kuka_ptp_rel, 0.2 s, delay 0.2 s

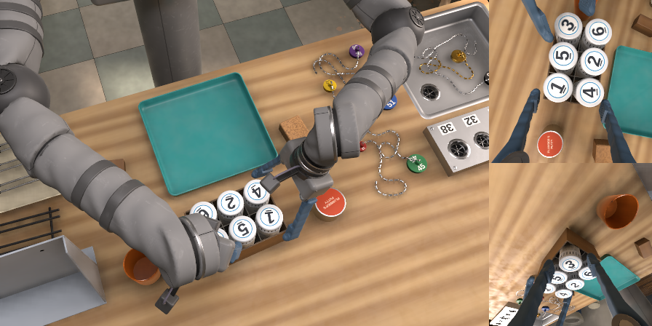R joints 89 10 -91 49 -110 114 -142, 622 -38 126, -24 18 -95, -58 -81 -1, 70. L joints 60 31 -55 94 -143 114 -66, 567 100 90, 4 -31 -95, -99 -16 1, 124. Camera 844 -71 979, -38 14 -91, 27 96 3

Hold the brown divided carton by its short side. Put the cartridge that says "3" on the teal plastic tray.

R: PTP_REL {A1 -0.65, A2 0.24, A3 0.15, A4 0.34, A5 -0.04, A6 -0.75, A7 0.87}
R: GRIP(33.9)
L: PTP_REL {A1 0.08, A2 -0.10, A3 -0.12, A4 -0.19, A5 0.05, A6 -0.13, A7 0.02}
L: GRIP(98.0)
